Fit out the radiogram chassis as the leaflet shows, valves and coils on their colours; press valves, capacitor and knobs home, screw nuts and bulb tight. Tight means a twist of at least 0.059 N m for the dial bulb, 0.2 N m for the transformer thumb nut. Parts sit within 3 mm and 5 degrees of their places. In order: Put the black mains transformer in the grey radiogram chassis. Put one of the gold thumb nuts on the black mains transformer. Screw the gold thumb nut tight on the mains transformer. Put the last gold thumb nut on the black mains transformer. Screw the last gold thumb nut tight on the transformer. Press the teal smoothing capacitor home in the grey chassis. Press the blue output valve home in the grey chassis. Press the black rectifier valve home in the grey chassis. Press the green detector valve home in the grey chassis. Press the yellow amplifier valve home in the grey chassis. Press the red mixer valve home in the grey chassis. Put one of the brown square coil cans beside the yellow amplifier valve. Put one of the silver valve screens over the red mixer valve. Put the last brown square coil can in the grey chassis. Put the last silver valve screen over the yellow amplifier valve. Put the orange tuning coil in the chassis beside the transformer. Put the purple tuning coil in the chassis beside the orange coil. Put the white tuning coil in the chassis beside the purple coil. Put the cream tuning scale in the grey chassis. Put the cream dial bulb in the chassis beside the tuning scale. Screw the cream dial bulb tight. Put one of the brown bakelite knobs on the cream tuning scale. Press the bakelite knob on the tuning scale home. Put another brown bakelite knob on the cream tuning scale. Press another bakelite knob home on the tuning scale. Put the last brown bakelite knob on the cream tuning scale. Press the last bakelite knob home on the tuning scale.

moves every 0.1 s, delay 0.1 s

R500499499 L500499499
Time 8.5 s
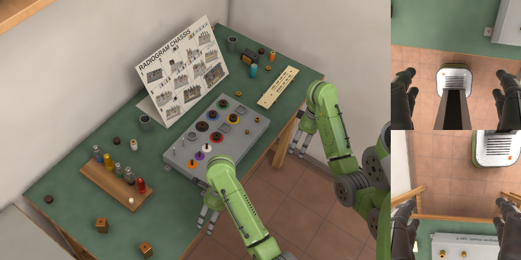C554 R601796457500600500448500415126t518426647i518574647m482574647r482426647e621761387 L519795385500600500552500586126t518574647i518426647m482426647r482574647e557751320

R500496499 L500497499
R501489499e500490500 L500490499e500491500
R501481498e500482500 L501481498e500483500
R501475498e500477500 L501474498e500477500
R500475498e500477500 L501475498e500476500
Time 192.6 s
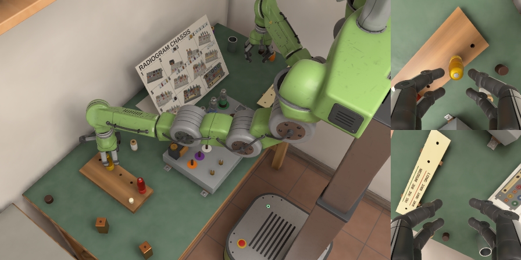C554 R568795564500600500400500505042t518471646i518529647m482529646r482471647e608755502 L425807444500600500485500599036t519526646i518474647m482475647r482526647e498729421

Lt500496500i500505500r500495500
L501499499t500496500i500505500m500505500r500495500
Lt500496500i500505500m500505500r500495500
Lt500496500i500505500m500505500r500495500
Lt500496500i500505500m500505500r500495500
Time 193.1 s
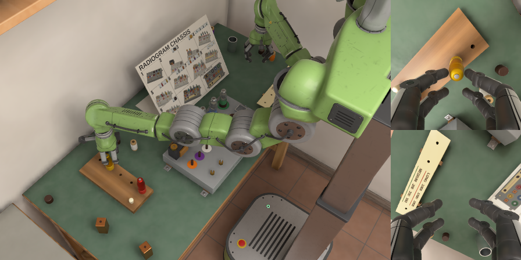C554 R568795564500600500400500505042t518471646i518529647m482529646r482471647e608755502 L424807444500600500485500599022t519520646i518482647m482482647r482518647e497729421

Lt500496500i500505500m500505500r500494500
Lt500501500i500500499m500505500r500494500
Lm500505500r500495500
Lt500492497i500511496m500509496r500491496
Lt500478491i500531486m500526486r500474485
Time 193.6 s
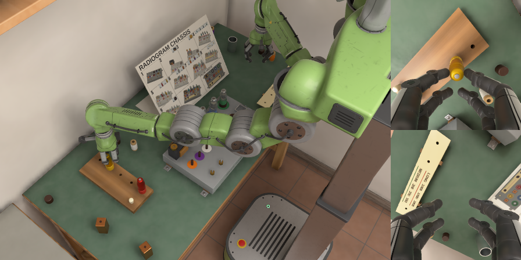C554 R568795564500600500400500505042t518471646i518529647m482529646r482471647e608755502 L425807444500600500485500599020t519519646i518483646m482490646r482509646e497729421

Lt500467482i500544471m500538472r500462471
L502496500t500465479i500547466m500537470r500462469
L502484500t499465479r500463470
L504471501m500536472r500463471
L510467506
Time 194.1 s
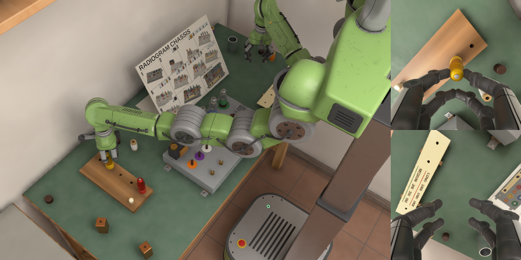C554 R567795564500600500400500505042t518471646i518529647m482529646r482471647e608755502 L425801444500600500486500599015t518517646i518485646m482495643r482504643e499728421

L518473511
L525482517
L530488522
L534492526
L535492527
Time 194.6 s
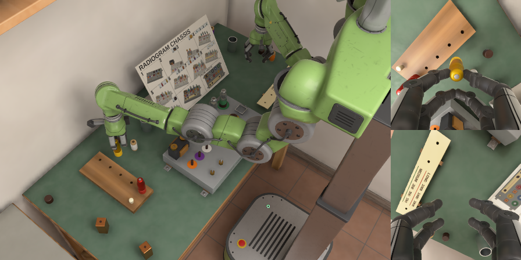C554 R568795564500600500400500505042t518471646i518529647m482529646r482471647e608755502 L437792454499600500485499599015t518517646i518485646m482495643r482504643e509731424

L532494523
L527494519
L520496513
L513497509
L507499504
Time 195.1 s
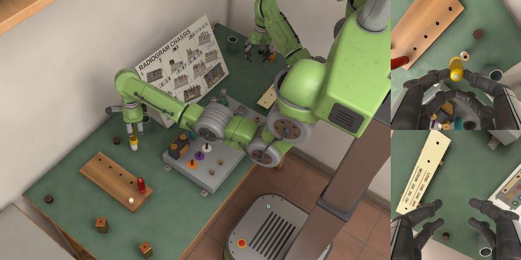C554 R568795564500600500400500505042t518471646i518529647m482529646r482471647e608755502 L448790462499600500485500599015t518517646i518485646m482495643r482504643e516733426

L503499501
hold
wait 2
B499500500
B491500500
B477500500
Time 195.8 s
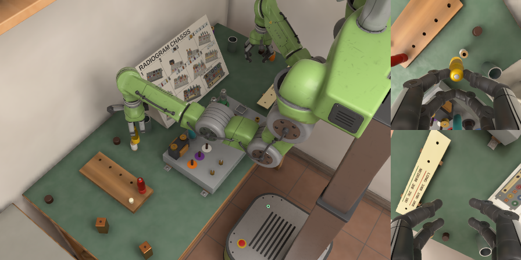C554 R568795564500600500400500505042t518471646i518529647m482529646r482471647e609755501 L449790463500600500485500599015t518517646i518485646m482495643r482504643e518733426

Lt501466480i499547466 B460499501
Li499547466 B449498501
Li498547466 B442498501
Li498547466 B443498501
Li498547466 B449499501
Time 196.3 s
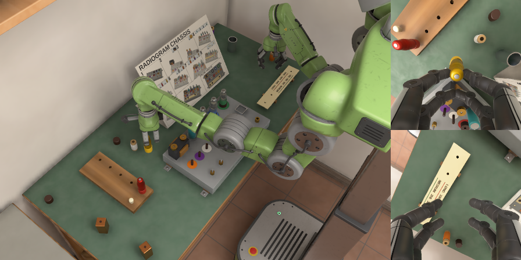C554 R587795550500600500400500504042t518471646i518529647m482529646r482471647e630755486 L468789449500600501485499599015t519517646i518485646m482495643r482504643e539733410

Li498547466 B463499500
Li498547466 B480500500
Li498547466
Li498547466
Li498547466
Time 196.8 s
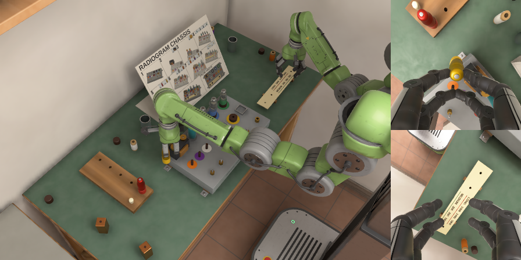C554 R597795542500600500400500504042t518471646i518529647m482529646r482471647e637755481 L479789441500600500485500599015t519517646i518485646m482495643r482504643e546733405

Li498547466
Li498547466
Li498547466
Li498547466
Li498547466
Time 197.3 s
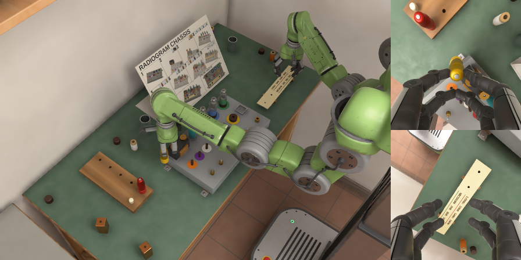C554 R597795542500600500400500504042t518471646i518529647m482529646r482471647e637755481 L479789441500600500485500599015t519517646i518485646m482495643r482504643e546733405

Li498547466
Li498547466
L501494499i498547466
L504474499i498547466
L507455502i498547466
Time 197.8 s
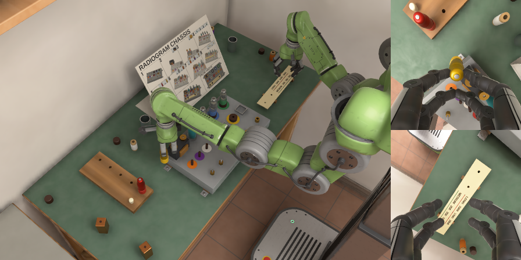C554 R596795543501600500400501504042t518471646i518529647m482529646r482471647e637755481 L478788442500600500485500599015t519517646i518485646m482495643r482504643e546731405

L514448509i498547466
L521453516i498547466
L530464524i498547466
L537475530i498547466
L542485533i498547466
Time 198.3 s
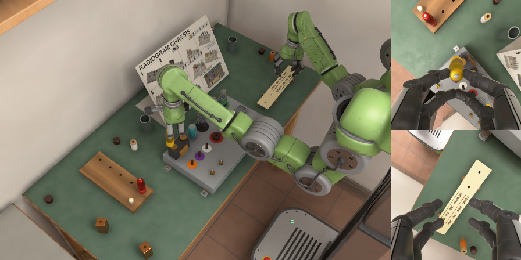C554 R596795543500600500400500504042t518471646i518529647m482529646r482471647e637755481 L487767450499600501485499599015t519517646i518485646m482495643r482504643e552722408

L544491534i498547466
L544494534i498547466
L544495534i498547466
L544496534i498547466
L543496534i498547466
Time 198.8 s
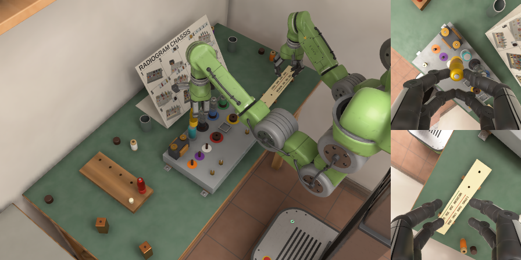C554 R597795543500600500400500504042t518471646i518529647m482529646r482471647e637755481 L509763468499600500485500599015t519517646i518485646m482495643r482504643e561722415

L543495534500501499500i498547466
L543496534i498547466
L544499533i498547466
L542502532i498547466
L540513530i498547466e513504516
